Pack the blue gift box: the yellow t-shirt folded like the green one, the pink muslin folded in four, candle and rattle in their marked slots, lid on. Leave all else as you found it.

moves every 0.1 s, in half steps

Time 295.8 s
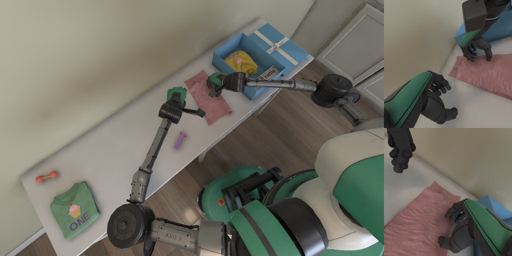C570 R526683368499600501450499586045t515517624i521576625m504577625r488577622l473579609e625633337 L488671346501599517490517402043t515482625i521424625m504424625r487424622l473422609e462622233

R502510500
hold
R500510500t500502500i500499500m500499500r500495500l500496500
Rt501508499i500496499m500498499r500494500l500494500 L500500502
Rt501514498i500493499m500496499
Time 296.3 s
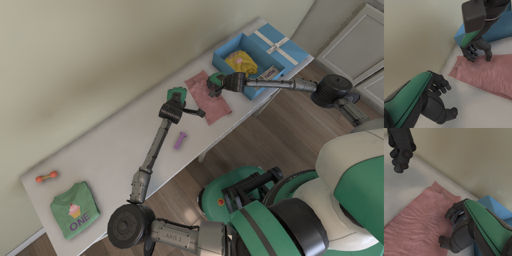C570 R526683368499600501450499586040t514520624i521574625m504575625r488572622l473575609e625633337 L488671345501599517490517402043t515482625i521424625m504424625r487424622l473422609e462622233

Rt502516497i500492499m500496499r500497500l500497500
Rt501513498i500493500m500495500r500497500l500497500
Rt501507499m500496500r500496500l500496500
R502508500t500505500i500495500m500496500r500496500l500495500
R501510498t500501500m500496500r500495500l500495500
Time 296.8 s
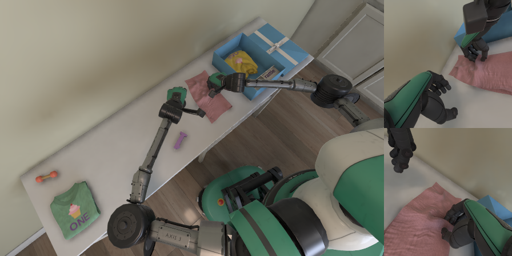C570 R526683368499600502450498586016t516536622i521565624m504569624r488567622l472569609e625633337 L488671346501599517490517402043t515482625i521424625m504424625r487424622l473422609e462622233

Rt500498501i500498500r500496500l500496500
Rt499496501r500496500l500497500
R502510500i500501501r500498500
R504512499t499494502i500502501m500501501r500502500l500502500
Rt499493502i500503501r500504500l500504500
R503512497t499493502r500504500l500504500
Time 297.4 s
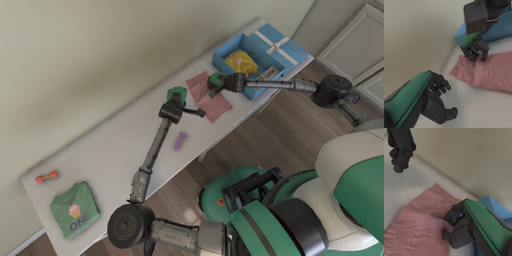C570 R526683368498600502450498586018t515533623i521565625m504567625r488565622l472567609e625633337 L488671345501598517490517402043t515482625i521424625m504424625r487424622l473422609e462622233

R502512500t500497501i500501500r500499500l500498500
Rt500503500i500498500m500499500r500496500l500496500
R502510500t501509498i500495499m500497499l500496500
R502510500500500500500t501511497i500494499m500497499
Rt501509497i500494498m500497499r500498500l500498500
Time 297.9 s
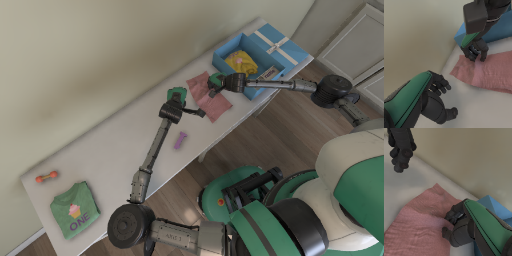C570 R526683368498600502450498586009t516539622i521561624m504565624r488563622l472564609e625633337 L488671345501599517490517402043t515482625i521424625m504424625r487424622l473422609e462622233

Ri500496499m500497500r500498500
R501510498
Rl500499500
R501510498500500498500t500503500i500497500r500499500l500499500
Rm500499500l500499500
Rt500504499i500496499m500498500r500498500l500499500
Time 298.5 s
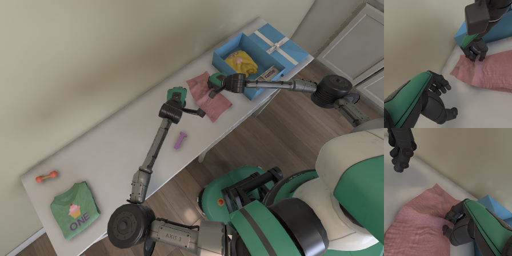C570 R526683368498600503450497586004t516542621i521560624m504563624r488560622l472562609e625633337 L488671346501599517490517402043t515482625i521424625m504424625r487424622l473422609e462622233

Rt500505499i500495499m500497500l500498500
Rr500498500
R502512500500500500500
Rt501506498i499494499m500497500r500498500l500498500
R501512498
R501510498m500497499
Rt501507498i500494498m500497499r500499500l500499500
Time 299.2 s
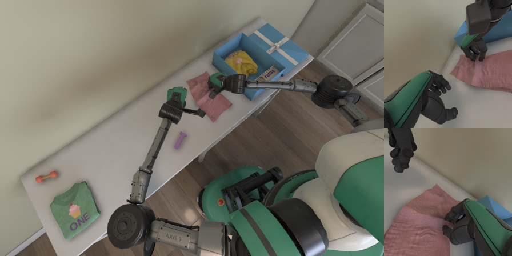C570 R526683368498600503450496586003t516542622i520559625m504561625r488557622l472559609e625633337 L488671345501599517490517402043t515482625i521424625m504424625r487424622l473422609e462622233

R504512499
Rm500497499
Rt501508497i500493498r500499500l500499500
Rm500496499
hold
L500500502500498500500
R501510498502500500500 L502502501
R501510498507498502500 L505502505498496500500
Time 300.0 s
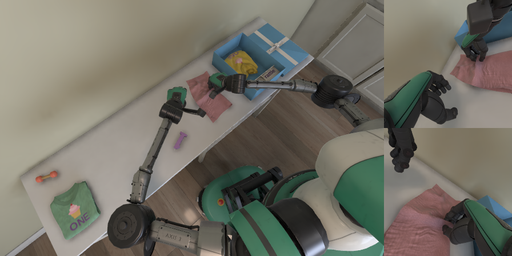C570 R526683368497600504450495586002t516542622i521559625m504560625r488555622l472557609e626633337 L488671346501598517491517402043t515482625i521424625m504424625r487424622l473422609e462622233

R503508497512498507500 L508504506496494499500
R503506495514498509500 L511502510496490499500
R503504497517498510500 L511504510498490500500
R503502497519498512500 L511502510498490500500
R503500497519498512500 L510504508496490499500
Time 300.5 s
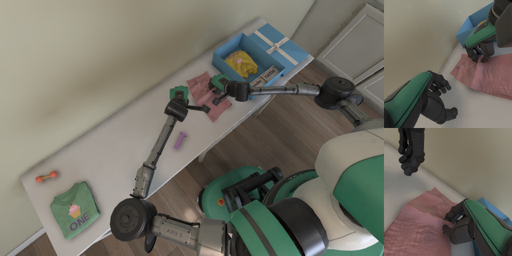C570 R526683368489598517449480584001t516543622i521559625m504559625r488555622l472557609e630636336 L491672347500599515498515401043t515482625i521424625m504424625r487424622l473422609e463623237

R501498498519498512500l500499500 L511502510496488499500
R501496498519496512500i499493498 L511504510496488501500
R501496498519496512500r500499500 L513504509498488500500
R503498495519498512500e516506496 L517506510496488499500
R501498496519498512500t500508497m500498499 L522506513496486499500
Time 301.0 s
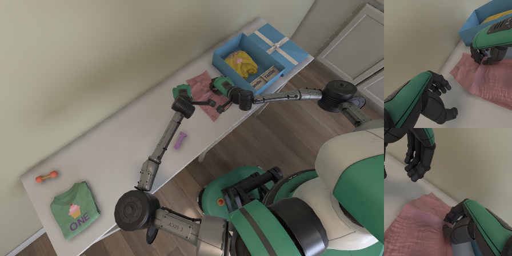C570 R526682368479592533451461578000t516543622i521558625m504558624r488555622l472556609e635639335 L494673350499599512509512401043t515482625i521424625m504424625r487424622l473422609e464625242

R501498498519498512500 L522506515494482499500
R503500497519498512500i500493497 L521508518494482499500
R503500497519498512500 L521508518494482499500
R501498498519496512500 L520506516494482499500
R501500498517496512500 L520506516496482499500
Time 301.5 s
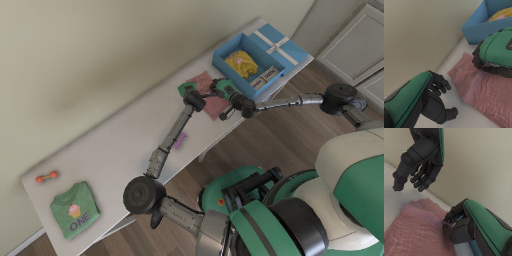C570 R526681368469583547454444569000t516544622i521558625m504558624r488554622l472556609e638642333 L499675354499600506524506403043t515482625i521424625m504424625r487424622l473422609e468627250

R501498498517498512500 L523506517496482499500
R501500498515500511500 L522510515496484499500
R501500498512500507500 L522512515496484499500
R501500498510498506500 L520516516498484499500
R500500500507500504500 L522516515498484499500e522504532
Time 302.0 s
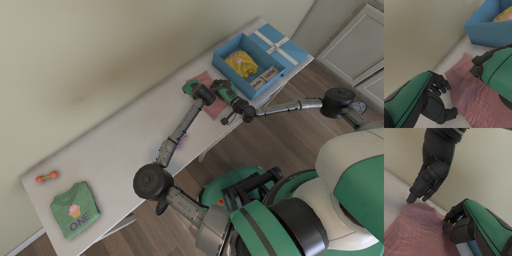C570 R527681368462574556458432561000t516544622i521558625m504558624r488554622l472556609e640646331 L504678358499600502538502408043t515482625i521424625m504424625r487424622l473422609e473629259

R500500500505500503500 L517514512498486500500
R500500500502500501500 L513508509498490500500
hold
hold
L500500500
hold
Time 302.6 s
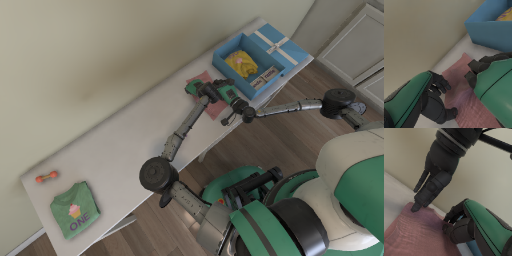C570 R526681368461572557459430559000t516544622i521558625m504558624r488554622l472556609e640646331 L507680360499600501545501411043t515482625i521424625m504424625r487424622l473422609e476629263

hold
L504504501502500500500t500499500i500502500m500502500r500501500l500501500
L506508501
L506510501
L502510501r500501500l500501500
